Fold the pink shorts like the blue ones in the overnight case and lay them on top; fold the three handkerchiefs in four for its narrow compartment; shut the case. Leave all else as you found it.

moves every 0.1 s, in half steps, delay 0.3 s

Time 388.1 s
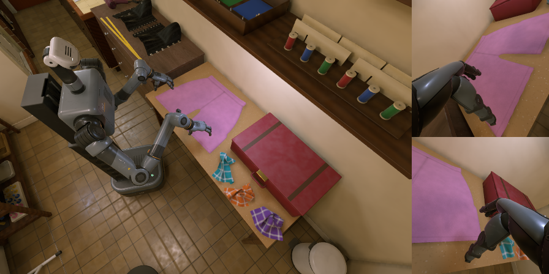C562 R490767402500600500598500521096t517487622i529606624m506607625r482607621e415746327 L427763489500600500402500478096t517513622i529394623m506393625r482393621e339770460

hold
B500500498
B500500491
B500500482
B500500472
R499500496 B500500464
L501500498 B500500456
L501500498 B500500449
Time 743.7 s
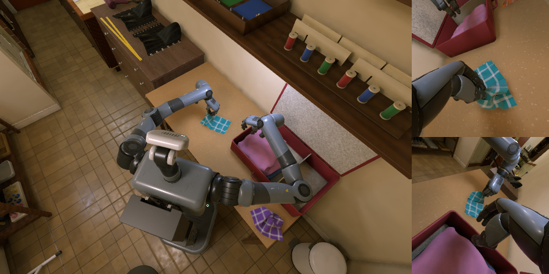C562 R565757400500600500427500568034t516521623i526572625m506572625r487540567e596709298 L509777447484598508411482542000t517461624i524445623m506450625r486457557e428724400

L476514510496498493500
L478512510496500493500
L478512510496500493500e485500500
L480514511497500495500
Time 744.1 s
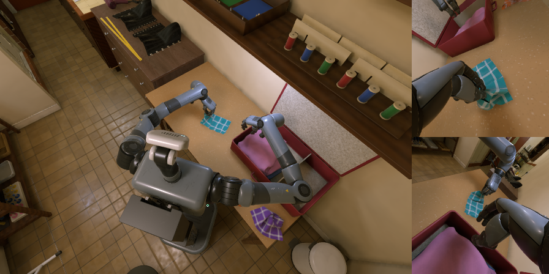C562 R565757400500600500427500568034t516521623i526572625m506572625r487540567e596709298 L505780449491599505410490543000t517461624i524445623m506450625r486457557e424726399

L481514509499500498500
L483514508499500498500
L481514509
L481514507499500498500
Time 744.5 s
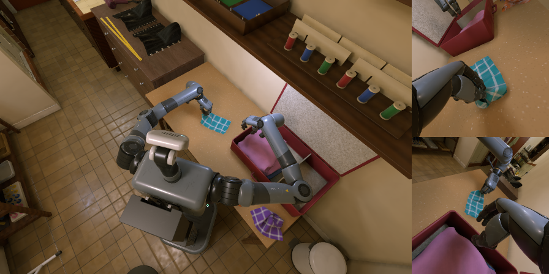C562 R565757400500600500427500568034t516521623i526572625m506572625r487540567e596709298 L500783452496600502410495543000t517461624i524445623m506450625r486457557e421727399

L483514508
L483514510499500498500
L483514510499500496500
L481514507
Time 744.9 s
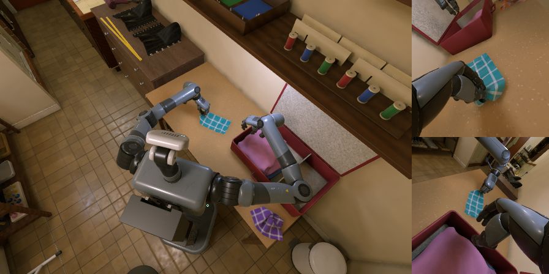C562 R565757400500600500427500568034t516521623i526572625m506572625r487540567e596709298 L497787453498600501410497543000t517461624i524445623m506450625r486457557e420728399

L483512508
L490508505
hold
hold
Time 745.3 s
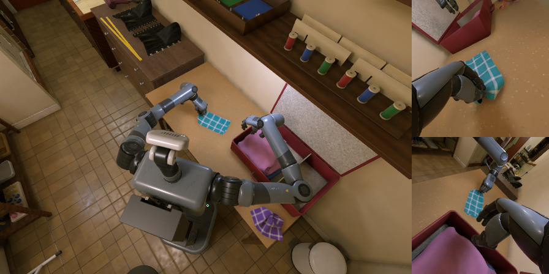C562 R565757400500600500427500568034t516521623i526572625m506572625r487540567e596709298 L493790455500600500410500543000t517461624i524445623m506450625r486457557e420729398

hold
hold
R481516509500498494500
R460532517501494490500
R450536523501492488500
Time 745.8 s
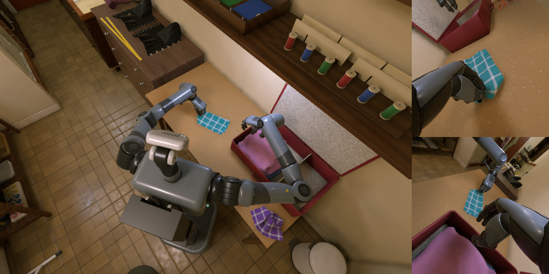C562 R565757400500600500427500568034t516521623i526572625m506572625r487540567e596709298 L492791456500600500410500543000t517461624i524445623m506450625r486457557e420729398

R450536521502492486500
R452536521504492487500
R452536521503492488500
R453536520501492488500
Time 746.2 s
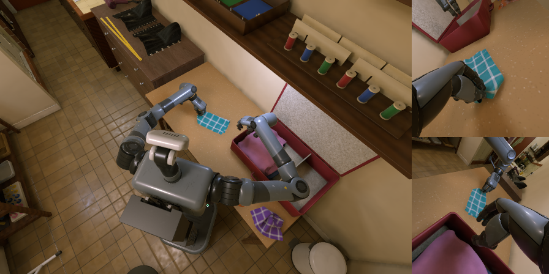C562 R558762403507600500425505566034t516521623i526572625m506572625r487540567e595713303 L492791456500600500410500543000t517461624i524445623m506450625r486457557e420729398

R453536520501492488500
R452538521504492487500
R455536520504492487500
R466534515503494490500
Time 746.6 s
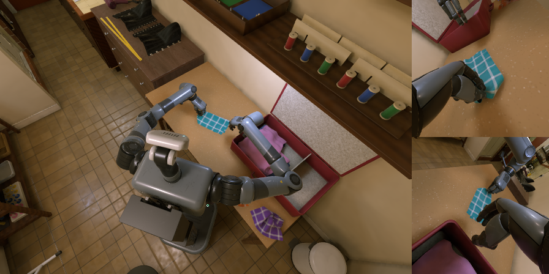C562 R548770408516599502421511561034t516521623i526572625m506572625r487540567e592720312 L492791456500600500409500543000t517461624i524445623m506450625r486457557e420729398

R480532513502496492500
R485532510502496492500
R485530510502496492500
R484530512502496492500
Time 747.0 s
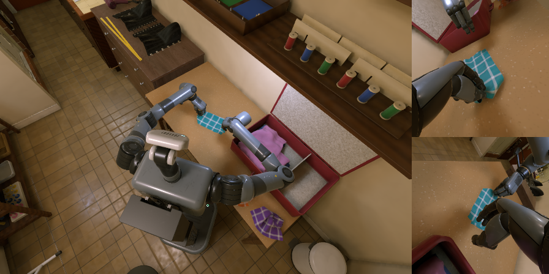C562 R539778413525597505420518557034t516521623i526572625m506572625r487540567e587726319 L491791456500600500409500543000t517461624i524445623m506450625r486457557e420729398

R482530511502496492500
R485532510502498492500
R485530508504498493500
R492518506
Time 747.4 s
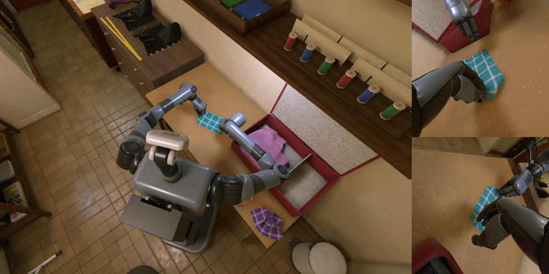C562 R536786415530595507419522554034t516521623i526572625m506572625r487540567e584729323 L492791456500600500410500543000t517461624i524445623m506450625r486457557e420729398

hold
hold
hold
R498504499 L501500502
